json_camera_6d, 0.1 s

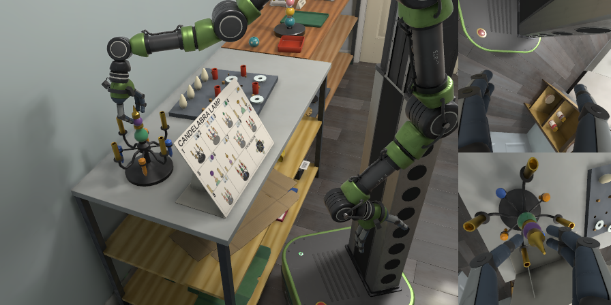R -321 -131 1443, 20 61 77, 44 -75 48, 37, tips 0 -27 146, 12 27 147, -12 26 147. L 474 261 1316, 45 65 61, 88 -46 -16, 126, tips 0 75 145, 12 -74 147, -12 -74 147. Base. Camera 1810, -7 -78 -62
{"right": {"position": [-0.321, -0.131, 1.443], "rotation": [-0.873, -0.244, 0.422, 0.445, -0.754, 0.483], "gripper": 0.037, "thumb": [0.000, -0.027, 0.146], "index": [0.012, 0.027, 0.147], "middle": [-0.012, 0.026, 0.147]}, "left": {"position": [0.474, 0.261, 1.316], "rotation": [-0.172, -0.606, 0.777, 0.875, -0.456, -0.162], "gripper": 0.126, "thumb": [0.000, 0.075, 0.145], "index": [0.012, -0.074, 0.147], "middle": [-0.012, -0.074, 0.147]}, "base": [0.000, 0.000, 0.000]}

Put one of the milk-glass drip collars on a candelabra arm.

{"right": {"position": [-0.321, -0.132, 1.443], "rotation": [-0.912, -0.192, 0.363, 0.368, -0.774, 0.516], "gripper": 0.037, "thumb": [0.000, -0.027, 0.146], "index": [0.012, 0.027, 0.147], "middle": [-0.012, 0.026, 0.146]}, "left": {"position": [0.473, 0.261, 1.316], "rotation": [-0.172, -0.605, 0.777, 0.875, -0.456, -0.162], "gripper": 0.126, "thumb": [0.000, 0.075, 0.145], "index": [0.012, -0.074, 0.147], "middle": [-0.012, -0.074, 0.147]}, "base": [0.000, 0.000, 0.000]}
